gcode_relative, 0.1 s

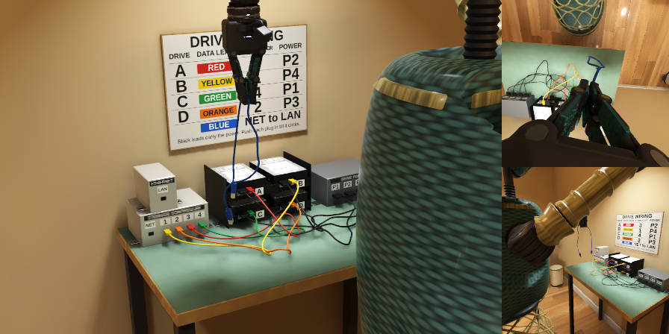R 537 82 395, 4 -2 -100, 31 95 -1, 3. Base. Camera -493 692 619, 82 -49 -30, -52 -85 -3

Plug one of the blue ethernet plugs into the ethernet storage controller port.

G91 G1 X1.8 Y19.0 Z-2.4 A0.0 B-0.1 C2.2 S0.0
